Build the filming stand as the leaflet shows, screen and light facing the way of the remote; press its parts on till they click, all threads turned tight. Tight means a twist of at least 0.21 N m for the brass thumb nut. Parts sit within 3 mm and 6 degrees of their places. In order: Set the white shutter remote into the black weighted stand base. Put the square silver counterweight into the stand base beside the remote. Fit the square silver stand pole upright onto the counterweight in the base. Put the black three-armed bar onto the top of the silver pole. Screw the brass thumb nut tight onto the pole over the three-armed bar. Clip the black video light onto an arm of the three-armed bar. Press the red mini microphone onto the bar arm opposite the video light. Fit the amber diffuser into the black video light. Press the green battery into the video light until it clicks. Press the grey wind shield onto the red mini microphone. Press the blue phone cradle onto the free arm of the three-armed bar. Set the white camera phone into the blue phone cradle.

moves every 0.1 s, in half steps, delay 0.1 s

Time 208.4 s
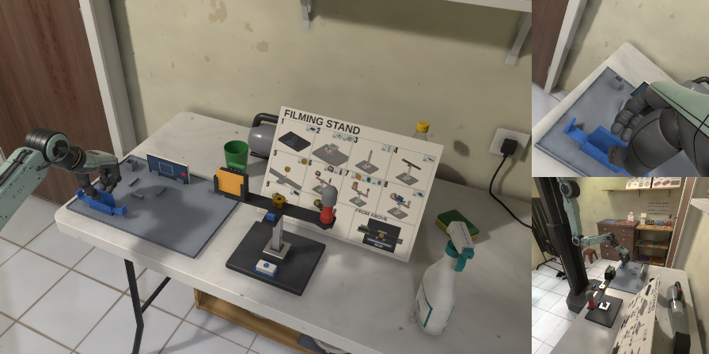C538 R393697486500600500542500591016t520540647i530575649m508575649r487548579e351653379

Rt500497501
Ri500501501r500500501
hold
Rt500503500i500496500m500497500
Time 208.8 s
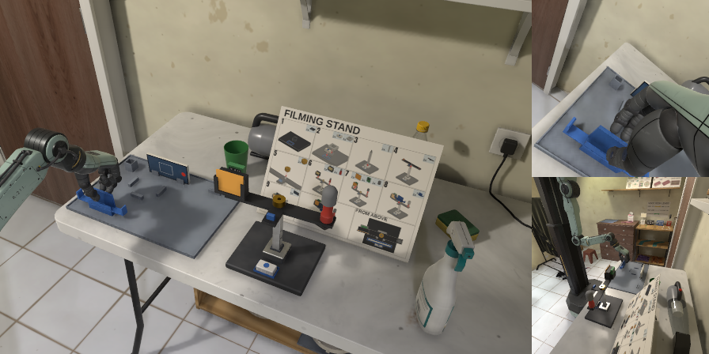C538 R393697486500600500542500591020t519536649i531576650m508576650r487548580e351653379

Rt500505500i500494500m500495500
hold
Rt500504500i500494500m500495500
Rt500504500i500494500m500495500
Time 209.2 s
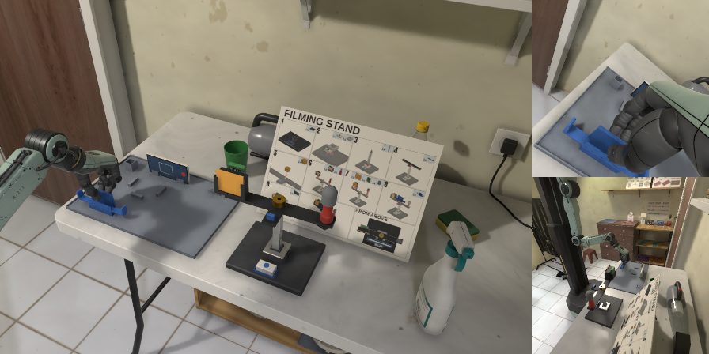C538 R393697486500600500542500591010t520541649i531570650m508571650r487548580e351653379

Rt500504500i500494500m500495500
Rt500504500i500494499m500495500
Rt500504500i500497499m500495500
Rt500503499i499497499m500499499
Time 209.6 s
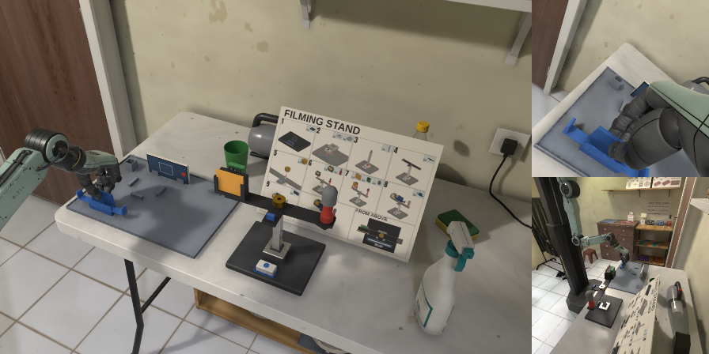C538 R393696486500600500542500591001t520544649i531564650m508565650r487548580e351653379

Rt501511496i498494498m499497498r500500497
Rt502517493i498491496m499494496r500500496
Rt502518493i498490496m499492496
R500496500t502518494m500491496r500500497
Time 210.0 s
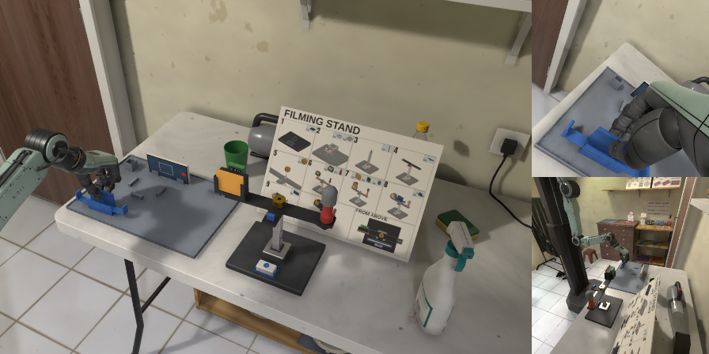C538 R393697486500600500542500591000t520546648i531564650m508565649r487549576e351653379

R500490500r500500497
R500476500r500500497
R500456500r500500497
R501434499r500501497
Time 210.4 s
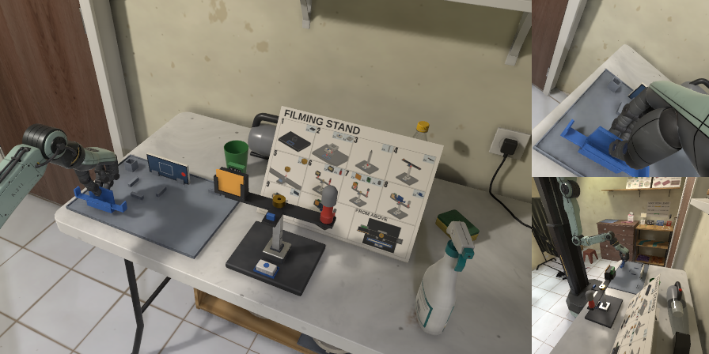C538 R393691486501600500542499591000t520546648i531564650m509565650r487549573e351653380

R506414497
R516404493r500501497
R530404487
R549414479
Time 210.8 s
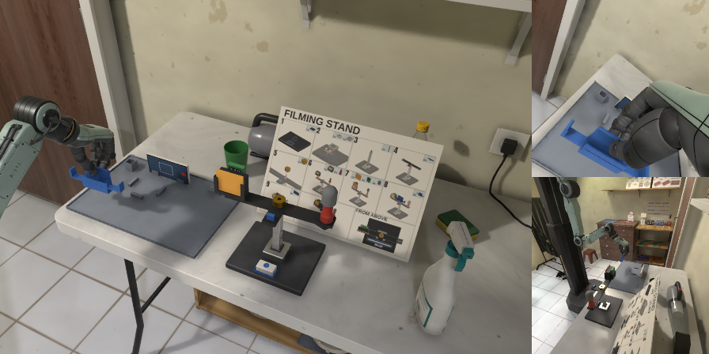C538 R397671485501600501542499591000t520546648i531564650m509565650r487550569e354653386

R566426470m498491495r500501498
R578440464
R586454462
R592462459
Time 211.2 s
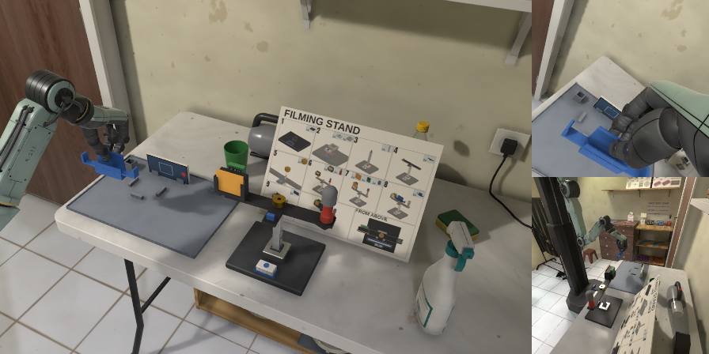C538 R413657477500600501542499591000t520546648i531564650m508565649r487551567e361653395

R592464459
R592464459
R592466459
R590464457
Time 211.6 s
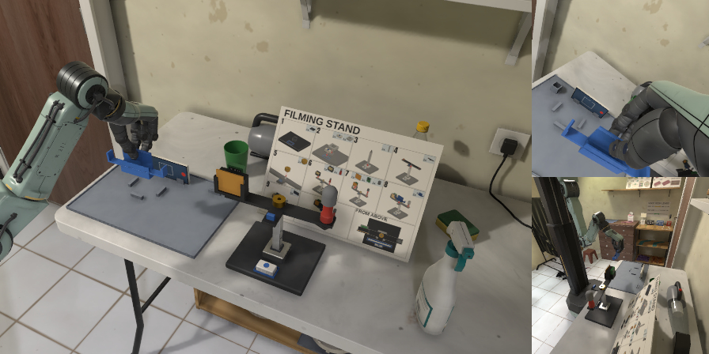C538 R433649468500600501542499591000t519546648i531564650m507565649r487551567e374650400

R590464457
R589464459500500500500
R589464459
R590464460
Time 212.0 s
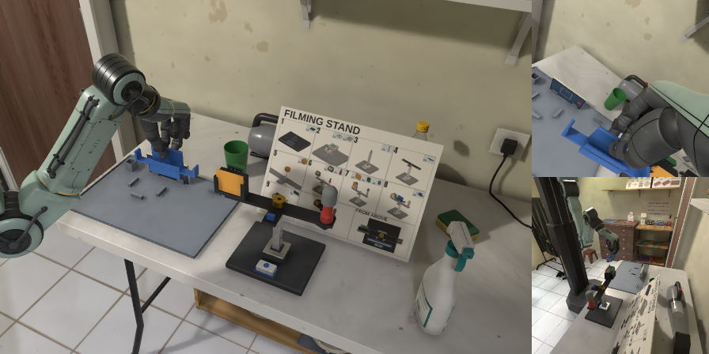C538 R453641458500600501542499591000t519546648i531564650m507565649r487551567e391645402

R589464459499500499500
R589464459
R589464459
R589464459
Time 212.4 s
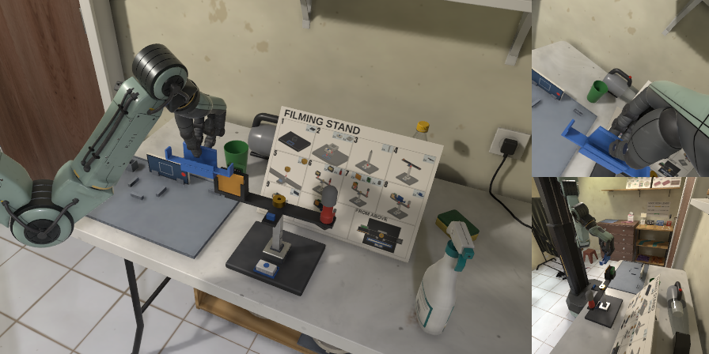C538 R474633449500600501542500591000t519546648i531564650m507565649r487551567e407637401

R589464459
R589466459
R590470457
R588492460499498499500
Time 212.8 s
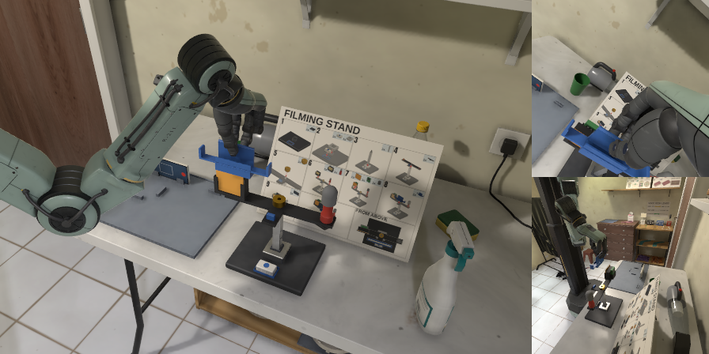C538 R494626439499600500542500591000t519546648i531564650m507565649r487551567e423626398

R582524463
R561556473
R532580484
R511584494
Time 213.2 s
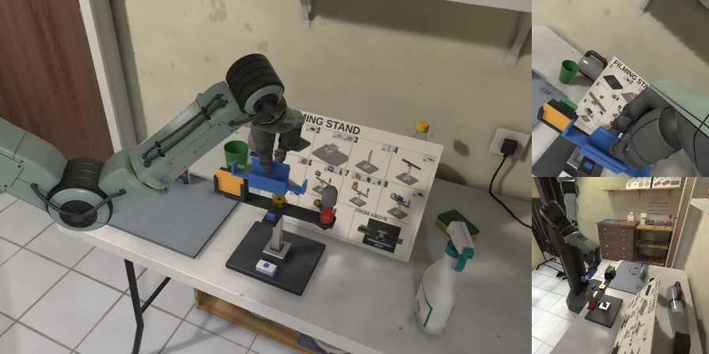C538 R508637433499600500541501591000t519546648i531564650m507565649r487551567e427622394

R500570500
R496548501
hold
R499504501
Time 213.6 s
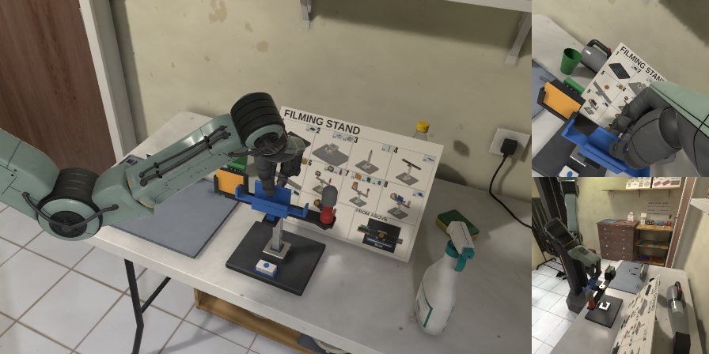C538 R508648433500600500541500591000t519546648i531564650m507565649r487551567e423626394

hold
hold
R500506500504502499500
R500512500508504497500
R499514499508502497500
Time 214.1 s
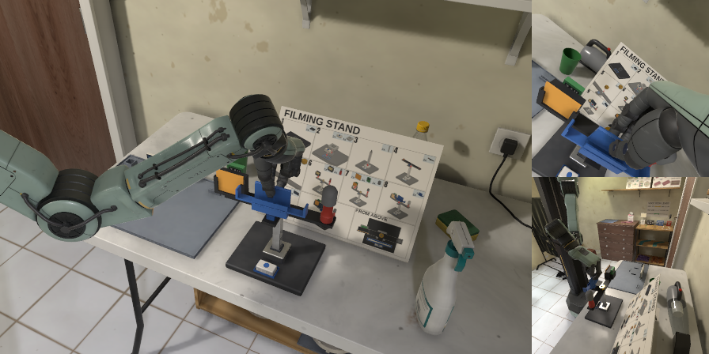C538 R508649433501600502542498591000t519546648i531564650m507565649r487551567e421628393

R500514500
R500514500
R499514501
R500514500
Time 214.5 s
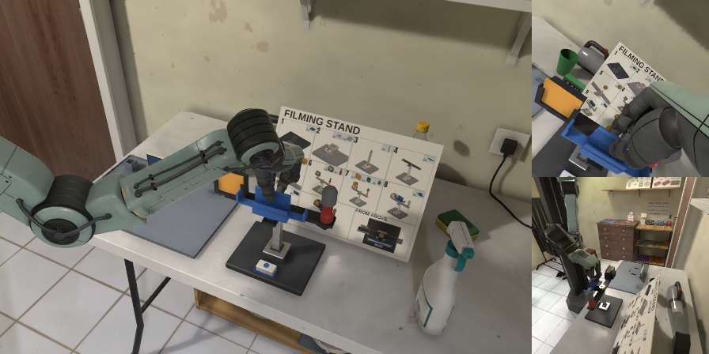C538 R508652433502600505542495590000t519546648i531564650m507565649r487551567e420629392

R500512500
hold
hold
hold
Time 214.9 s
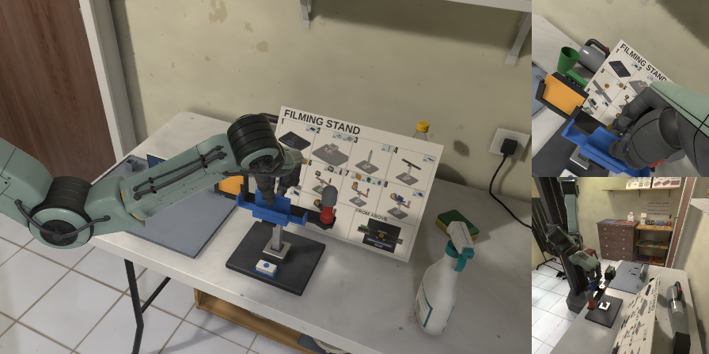C538 R508653433502600505542495591000t519546648i531564650m507565649r487551567e419629392

R500506500t504527489i496485494m500488494r500501501
R500512500t504532485i496482492m499485492
R499518501t505533484i496482492r500501500
R499524501i495482492
R499532501
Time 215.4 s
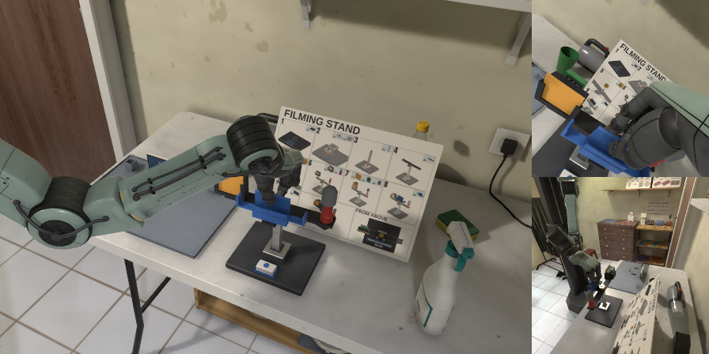C538 R508654433503600505542494590000t520546648i534562650m507564649r487552568e419630392

R499540501t504533485i493484493
hold
R500538500
hold
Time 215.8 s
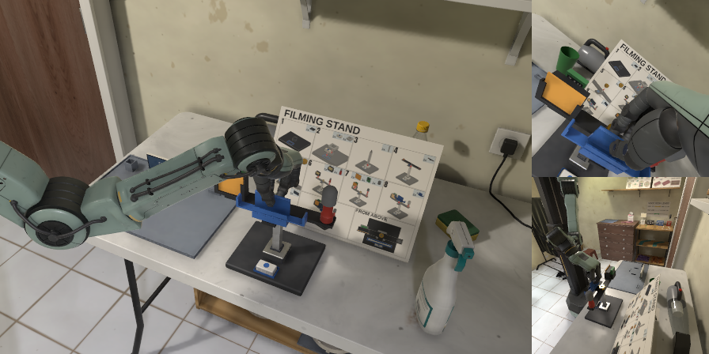C538 R508654433503600506542494590000t519547648i532563650m506564649r487552567e419630392

hold
R499514501
R500494503
R501492501
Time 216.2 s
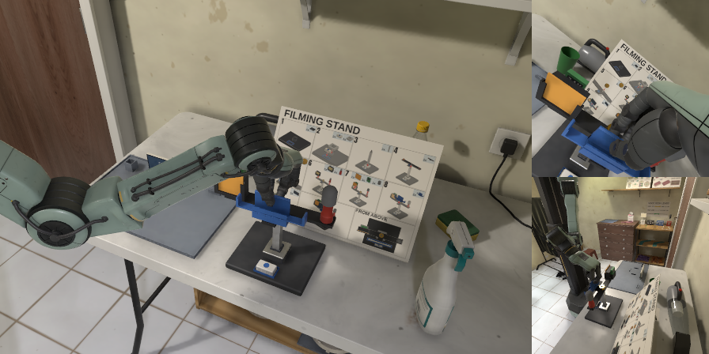C538 R508654433502600505542495591000t519547648i532563650m506564649r487552567e419630392

hold
hold
hold
R500498500t503525490i496487495m501488494
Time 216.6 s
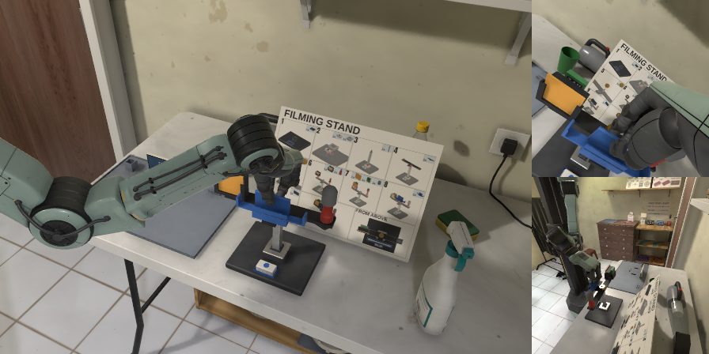C538 R508654433501600505542495591000t519547648i532563650m506564649r487552567e419630392

R500502500t501509497i499496498m500496498
R499500501t500499500i500501500m499500500
Rm499501500
R500498500i500501500m499501500
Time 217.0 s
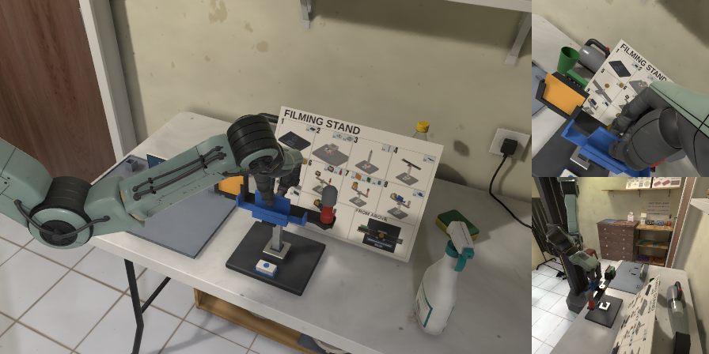C538 R508654433502600505542495591002t519544648i532564650m506565650r487552567e419630392

R500496500t500500499i500501500m500501500
R500492500t500498500i500503500m499503500
R499482501t500494500i500508500m500507500r500499503
R499456501t500490500i499511500m501509500r500499506
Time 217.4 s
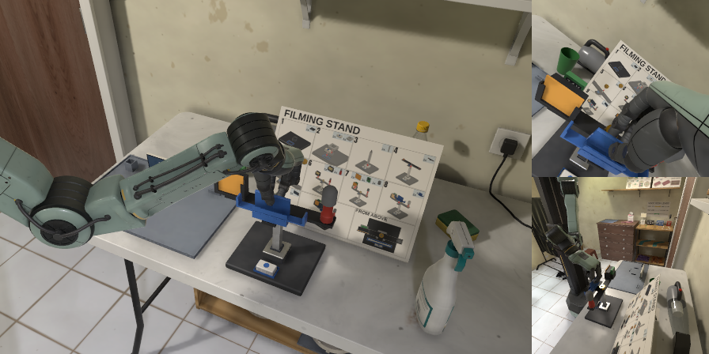C538 R508651433502600505542495590007t519542648i532568650m506569650r487552568e420629392

R496432504t500493500m502507500r500499506
R482420518t500497500r500499507
R463426537r500499506
R444462557r500498505
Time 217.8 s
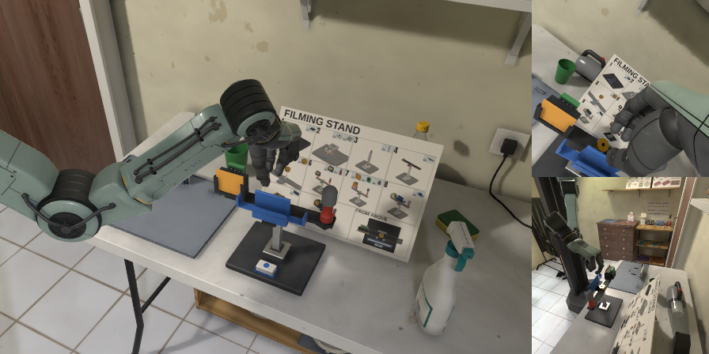C538 R504635437502600505542495590022t519535648i531576650m508576650r487550577e423626395

R431504572499500501500
R427530577
R430540574499500501500r500500501
R431544572
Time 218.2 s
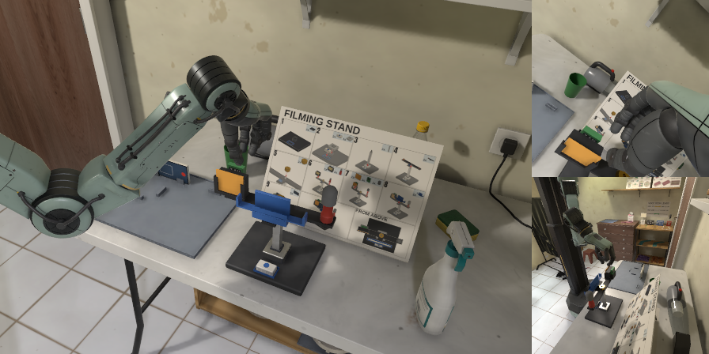C538 R488640454502600504543496590021t519535648i531577650m508576650r487548579e412634402

R430544571
R431544570499500501500
R431544572
R431542572
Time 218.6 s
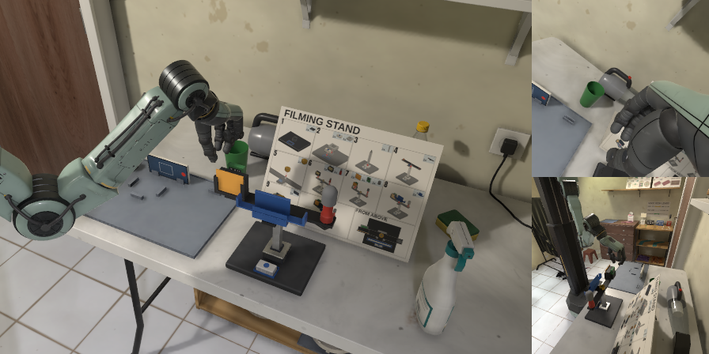C538 R473650470501600502543497590021t519535648i531577650m508576650r487549580e399640407

R430542571500500500500
R431542570
R430544571
R431544572499500501500
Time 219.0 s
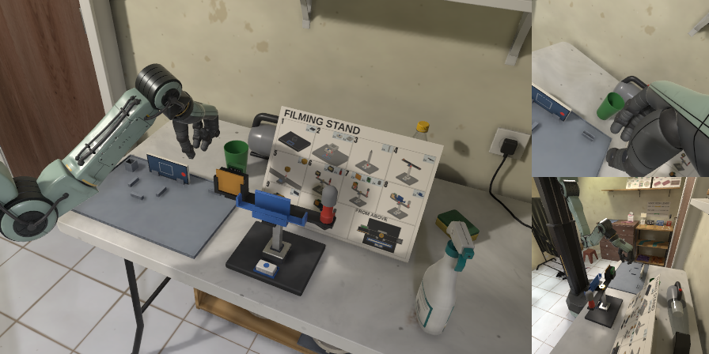C538 R457659486501600502543498590021t519535648i531577650m508576650r487549580e388644410

R431544572
R431542570
R431544570
R434540570
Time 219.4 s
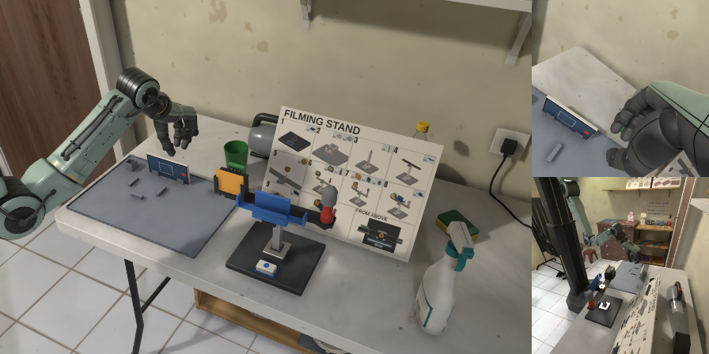C538 R442669502501600501543499590021t519535648i531577650m508576650r487549580e380646414

R435538565500500500500
R446534554
R461524540
R480512520
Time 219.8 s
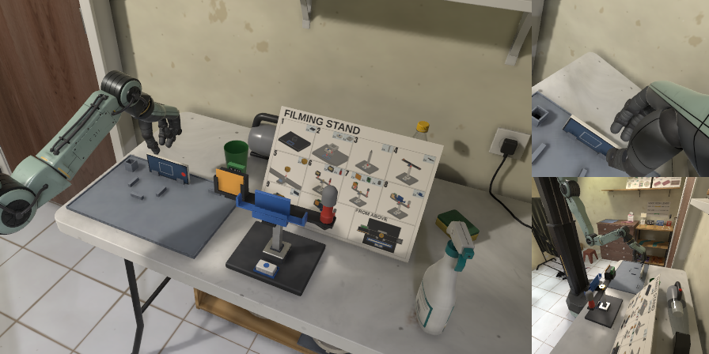C538 R430676514501600500543500590021t519535648i531577650m508576650r487549580e375646417

hold
hold
hold
R509520520499500501500
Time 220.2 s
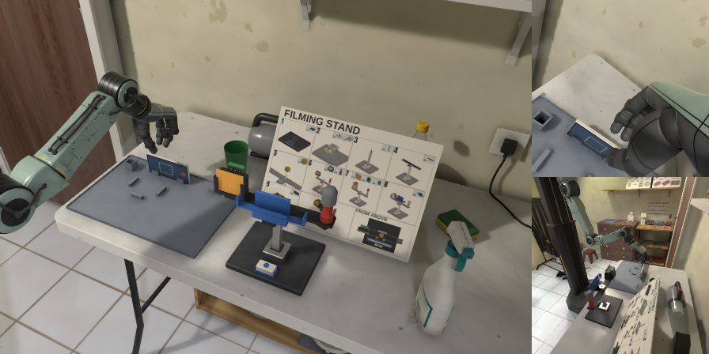C538 R429677514501600501543499590021t519535648i531577650m508576650r487549580e375646417

R516544535
R514558531
R510564521
R504554510
